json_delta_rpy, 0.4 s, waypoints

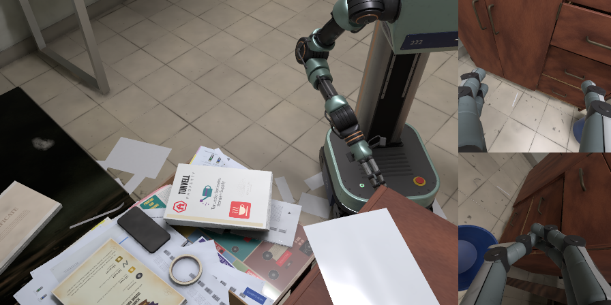R 420 -204 619, 79 37 -50, 60 -27 75, 0, tips 0 -2 146, 12 3 147, -12 5 148. L 627 253 716, 77 -40 -50, -42 -91 8, 126, tips 0 75 145, 12 -74 147, -12 -74 147. Camera 1252 -683 1760, -66 2 -75, 6 100 -3

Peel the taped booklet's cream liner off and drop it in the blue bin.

{"right": {"position": {"x": 0.2, "y": 0.0, "z": 0.2}, "thumb": {"thumb_x": 0.0, "thumb_y": 6.6, "thumb_z": -2.4}, "index": {"index_x": 0.0, "index_y": -4.9, "index_z": -1.6}, "middle": {"middle_x": 0.0, "middle_y": -7.3, "middle_z": -3.0}}, "left": {"position": {"x": -0.1, "y": 0.1, "z": 0.0}}}
